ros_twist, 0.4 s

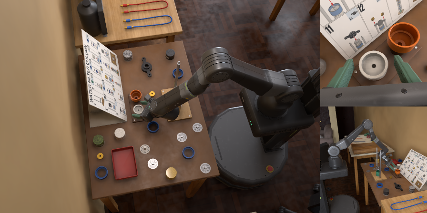R 703 -126 63, 56 -47 -68, -64 -77 0, 74. Base. Camera 768 539 1499, -11 -42 -90, -98 19 3

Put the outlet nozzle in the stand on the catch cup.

twist: {linear: {x: 0.001, y: 0.001, z: -0.002}, angular: {x: 0.00, y: 0.00, z: 0.00}}
gripper: {position: 0.040}
cmd_vel: {linear: {x: 0.000, y: 0.000}, angular: {z: 0.000}}
